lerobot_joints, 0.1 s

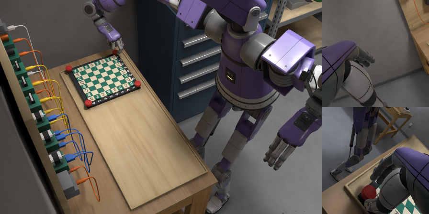R joints 47 88 -72 53 140 -91 -151, 194 -581 57, 1 7 -100, -18 98 6, 38, tips 15 20 124, 24 73 126, 7 73 125, -10 40 65. L joints 84 108 -27 124 106 -85 24, 302 384 433, 0 0 -100, -100 0 0, 96, tips 15 12 123, 21 -106 124, 4 -106 125, -13 -107 122. Torso joints 498. Base. Camera 914 570 1260, -42 -47 -77, -76 65 2
{"right_j1.pos": 46.9, "right_j2.pos": 87.9, "right_j3.pos": -72.0, "right_j4.pos": 52.5, "right_j5.pos": 140.3, "right_j6.pos": -91.1, "right_j7.pos": -151.4, "right_grip.pos": 40, "right_thumb_x.pos": 15.1, "right_thumb_y.pos": 20.2, "right_thumb_z.pos": 124.4, "right_index_x.pos": 23.7, "right_index_y.pos": 73.4, "right_index_z.pos": 125.7, "right_middle_x.pos": 6.6, "right_middle_y.pos": 73.2, "right_middle_z.pos": 125.3, "right_ring_x.pos": -9.8, "right_ring_y.pos": 40.3, "right_ring_z.pos": 65.4, "left_j1.pos": 83.7, "left_j2.pos": 108.1, "left_j3.pos": -26.7, "left_j4.pos": 123.8, "left_j5.pos": 105.7, "left_j6.pos": -85.2, "left_j7.pos": 24.5, "left_grip.pos": 100, "left_thumb_x.pos": 15.0, "left_thumb_y.pos": 12.0, "left_thumb_z.pos": 123.1, "left_index_x.pos": 21.1, "left_index_y.pos": -105.7, "left_index_z.pos": 124.2, "left_middle_x.pos": 4.0, "left_middle_y.pos": -106.2, "left_middle_z.pos": 125.3, "left_ring_x.pos": -12.5, "left_ring_y.pos": -106.9, "left_ring_z.pos": 121.5, "t1.pos": 498.1, "forward.pos": 0.0, "left.pos": 0.0, "turn_left.pos": 0.0}

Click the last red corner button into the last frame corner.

{"right_j1.pos": 47.0, "right_j2.pos": 88.4, "right_j3.pos": -71.9, "right_j4.pos": 53.0, "right_j5.pos": 140.3, "right_j6.pos": -91.3, "right_j7.pos": -151.2, "right_grip.pos": 46, "right_thumb_x.pos": 15.1, "right_thumb_y.pos": 15.2, "right_thumb_z.pos": 124.4, "right_index_x.pos": 23.7, "right_index_y.pos": 78.4, "right_index_z.pos": 125.7, "right_middle_x.pos": 6.6, "right_middle_y.pos": 78.7, "right_middle_z.pos": 125.3, "right_ring_x.pos": -9.9, "right_ring_y.pos": 40.3, "right_ring_z.pos": 65.5, "left_j1.pos": 83.7, "left_j2.pos": 108.2, "left_j3.pos": -26.7, "left_j4.pos": 123.8, "left_j5.pos": 105.7, "left_j6.pos": -85.2, "left_j7.pos": 24.5, "left_grip.pos": 100, "left_thumb_x.pos": 15.0, "left_thumb_y.pos": 12.0, "left_thumb_z.pos": 123.1, "left_index_x.pos": 21.1, "left_index_y.pos": -105.7, "left_index_z.pos": 124.2, "left_middle_x.pos": 4.0, "left_middle_y.pos": -106.2, "left_middle_z.pos": 125.3, "left_ring_x.pos": -12.6, "left_ring_y.pos": -106.9, "left_ring_z.pos": 121.5, "t1.pos": 498.1, "forward.pos": 0.0, "left.pos": 0.0, "turn_left.pos": 0.0}
